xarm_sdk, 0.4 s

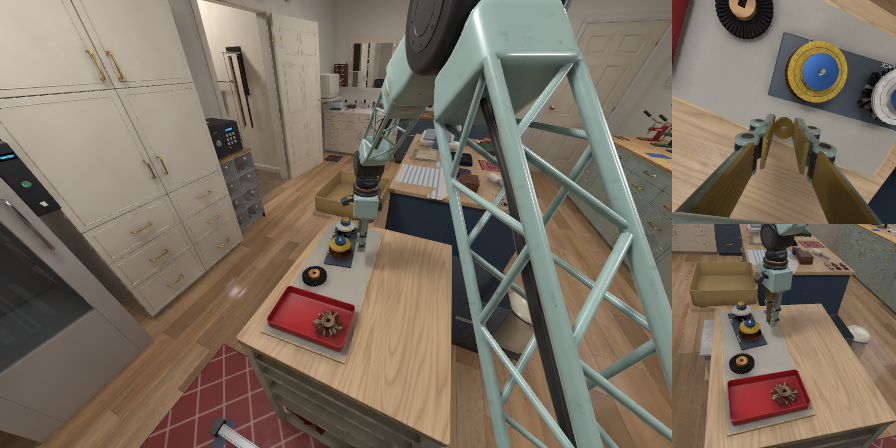R 740 405 117, 0 0 -100, 95 31 0, 29. Camera 61 242 719, 75 30 -59, 37 -93 0
arm.set_servo_cartesian([740.2, 404.5, 116.6, 180.0, -0.2, 108.2])
arm.set_gripper_position(138)

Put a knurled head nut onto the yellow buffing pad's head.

arm.set_servo_cartesian([742.9, 429.7, 139.2, 180.0, -0.2, 133.3])
arm.set_gripper_position(96)
